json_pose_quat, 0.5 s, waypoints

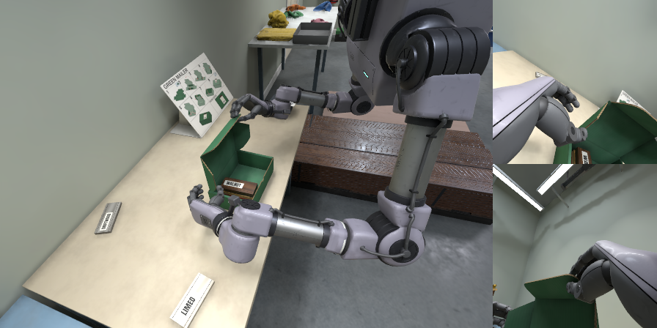R 428 -71 262, 61 78 -17, 47 -18 87, 4, tips 16 37 123, 21 56 124, 5 54 125, -11 52 121, -29 51 108. L 504 194 182, 2 -96 -26, -100 -3 1, 41, tips 15 -19 125, 23 -75 125, 5 -75 125, -13 -75 122, -34 -75 109. Base. Camera 335 651 714, 8 -72 -68, -100 -4 -7
{"right": {"position": [0.428, -0.071, 0.262], "rotation": [0.053, 0.419, 0.639, 0.643], "gripper": 0.004, "thumb": [0.016, 0.037, 0.123], "index": [0.021, 0.056, 0.124], "middle": [0.005, 0.054, 0.125], "ring": [-0.011, 0.052, 0.121], "little": [-0.029, 0.051, 0.108]}, "left": {"position": [0.504, 0.194, 0.182], "rotation": [0.427, 0.573, -0.552, 0.431], "gripper": 0.041, "thumb": [0.015, -0.019, 0.125], "index": [0.023, -0.075, 0.125], "middle": [0.005, -0.075, 0.125], "ring": [-0.013, -0.075, 0.122], "little": [-0.034, -0.075, 0.109]}, "base": [0.000, 0.000, 0.000]}

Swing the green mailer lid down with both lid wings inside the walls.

{"right": {"position": [0.404, -0.138, 0.260], "rotation": [0.037, 0.421, 0.659, 0.622], "gripper": 0.040, "thumb": [0.015, 0.019, 0.124], "index": [0.023, 0.074, 0.125], "middle": [0.005, 0.075, 0.125], "ring": [-0.013, 0.075, 0.122], "little": [-0.034, 0.075, 0.109]}, "left": {"position": [0.518, 0.191, 0.184], "rotation": [0.455, 0.532, -0.604, 0.381], "middle": [0.005, -0.074, 0.125], "little": [-0.034, -0.076, 0.109]}}
